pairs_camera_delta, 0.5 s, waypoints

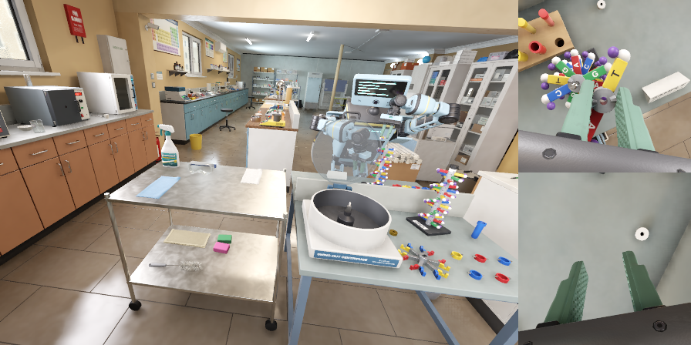R 574 -19 1245, 18 85 50, 47 37 -80, 36. L 753 -221 1296, -31 94 11, -74 -31 60, 22. Base. Camera 618, 6 -92 -40

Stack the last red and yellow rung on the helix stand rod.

R: position x=+0 y=+0 z=+0 | L: position x=+20 y=+12 z=-21 grip=-22 | base forward=+0 left=+0 turn_left=+0.0
